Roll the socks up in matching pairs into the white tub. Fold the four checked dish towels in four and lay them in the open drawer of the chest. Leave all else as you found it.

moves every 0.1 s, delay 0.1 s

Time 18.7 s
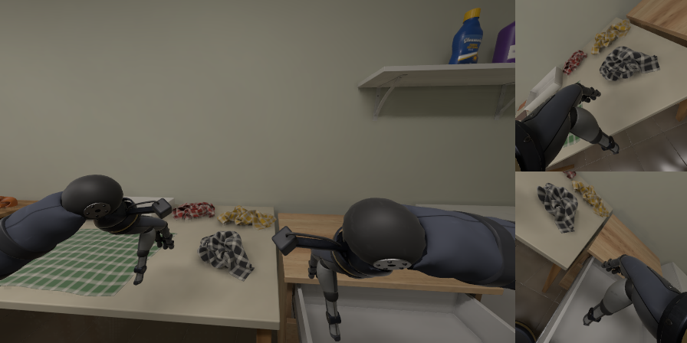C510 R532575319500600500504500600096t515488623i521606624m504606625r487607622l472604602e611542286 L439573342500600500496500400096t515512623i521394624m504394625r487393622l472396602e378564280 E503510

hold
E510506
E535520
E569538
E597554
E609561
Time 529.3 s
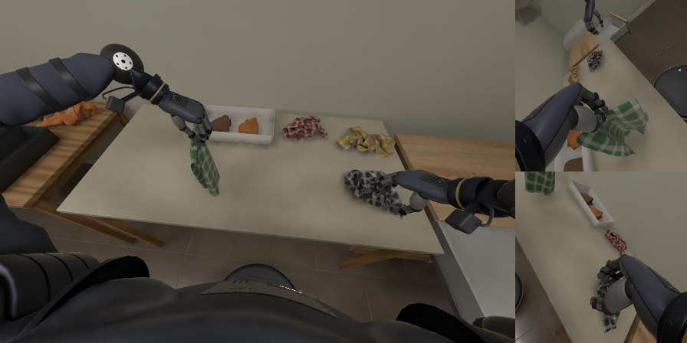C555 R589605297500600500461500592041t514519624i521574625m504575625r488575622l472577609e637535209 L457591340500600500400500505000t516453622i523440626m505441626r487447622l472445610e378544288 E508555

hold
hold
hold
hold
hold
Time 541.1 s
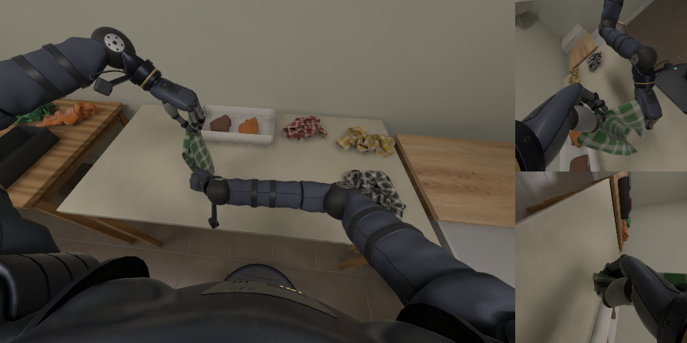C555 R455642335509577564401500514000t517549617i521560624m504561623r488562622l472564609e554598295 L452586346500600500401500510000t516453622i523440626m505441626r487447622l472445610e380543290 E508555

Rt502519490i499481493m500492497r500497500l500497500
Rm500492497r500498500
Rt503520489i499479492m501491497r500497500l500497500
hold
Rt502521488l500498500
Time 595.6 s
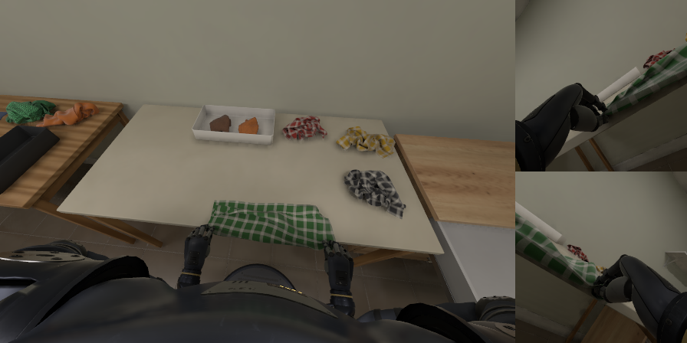C555 R563665282508561579506421561000t513542624i522552626m501551626r488547622l473549609e620605235 L458665294508561579493579439000t515460625i522444627m500446626r487453621l472451610e390608261 E508555

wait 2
R501493503498501500500 L500496502497499500500
R502486506496501500500 L500490504495499501500
R502484509495500500500 L500485506495500501500
R502484510494500500500 L500484506494500500500
R502484511493500501500 L501484508493500500500
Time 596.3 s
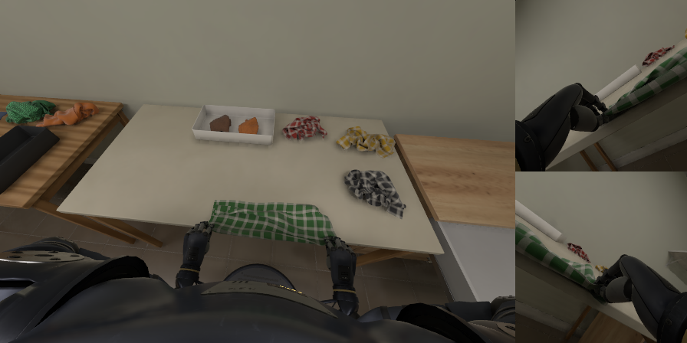C555 R564660285509566575507425566000t513542624i522552626m501551626r488547622l473549609e623602235 L458660296507566574493575434000t515460625i522444627m500446626r487453621l472451610e388605262 E508555

R502483512493500501500 L501484510493500501500
R502482514492500501500 L501483514492500501500
R502481517492500501500t507540477e511481506 L501481516491500501500
R502480519491500501500e511479507 L502480519491500501500
R503479520490500501500e511478506 L502479522490500501500
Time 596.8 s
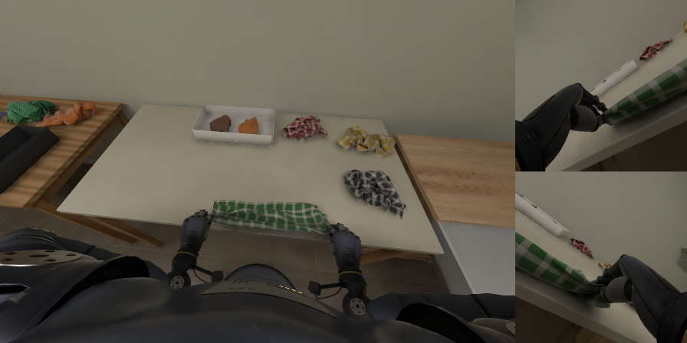C555 R565651292508577564508436576000t513542624i522552626m501551626r488547622l473549609e629592237 L458651302506577563492564423000t515460625i522444627m501446626r487453621l472451610e382597265 E508555

R503478522489500501500 L502479524489500501500
R503478523489500501500 L502478525489500501500
R503477524489500502500 L502477525489500501500
R503476525489500502500 L502476525489500501500e496479515
R503476525489500501500 L502476525489500501500e498480516
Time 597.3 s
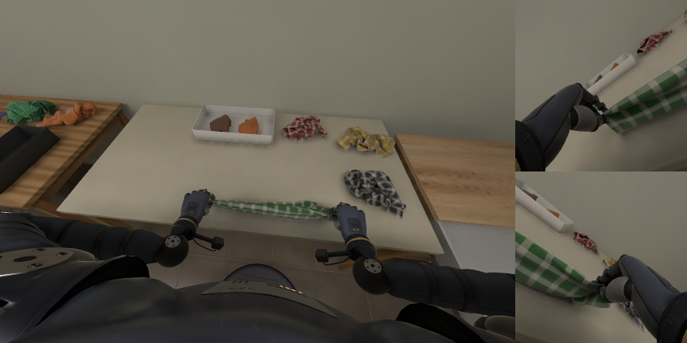C555 R566639304505588547510453588000t513542624i522553626m501551626r488547622l473549609e634581240 L460640315504589546491546412000t515460625i522444627m501446626r487453621l472451610e378586270 E508555

R503477526489500501500 L502477526489500501500e499480516
R504477526489500501500 L502478526489500501500e500482515
R504478526489500501500 L502478526489499501500
R504479525489500501500 L502479526489499501500
R504480525489500501500 L502480526489500501500
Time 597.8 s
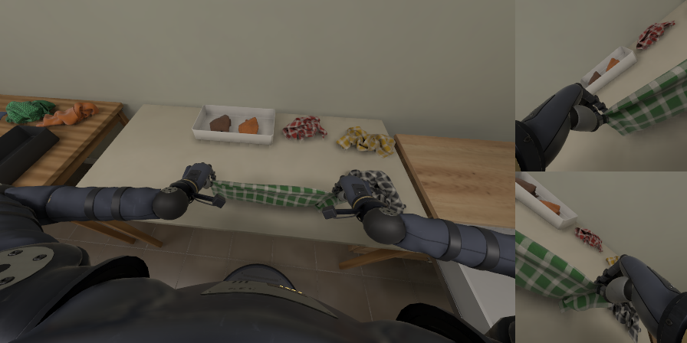C555 R568627317504596528510472595000t513543624i522553626m501551626r488547622l473549609e636571246 L461628328503596527490527404000t515460625i522444627m501447626r487453621l472451610e377576279 E508555

R504482524490501501500 L502482524490500501500
R503483523491501501500 L502483523491500501500
R503485521492500501500e497488516 L501485522492500501500
R503486520494500501500e497489514 L501487521494500501500
R503488519495500501500e496492513 L501488519495500500500
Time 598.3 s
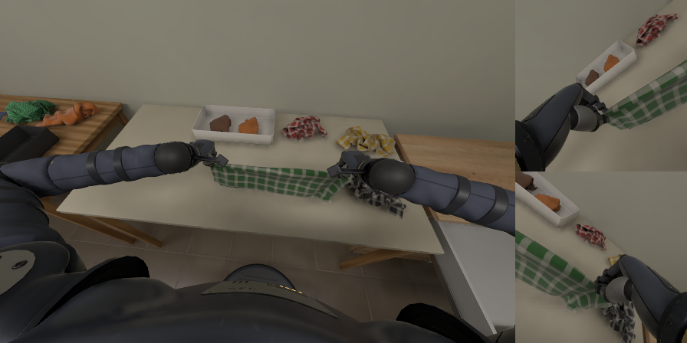C555 R569618329502599511511489599000t513543624i522553626m501551626r488547622l473549609e635565255 L462619341501599510490510401000t516460625i522444627m501447626r487453621l472451610e380570287 E508555

R503489518495500501500 L502488518495500500500
R502490517496500500500 L501490517496500501500
R502491517496500500500 L501492517496500501500
R503492516496500500500 L501492516496500500500i496528487
R503493514496500500500 L501493514497500500500
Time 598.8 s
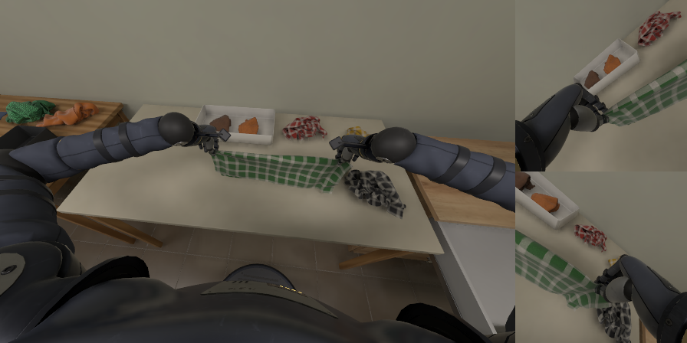C555 R570612339501600502511498599000t514543624i522553626m501551626r488547622l473549609e632561263 L463613350500600502489502401000t516460625i522444627m501447626r487453621l472451610e384568293 E508555

R502496508 L500495508t505457476
hold
R500500499 L499500500500499500500
hold
hold
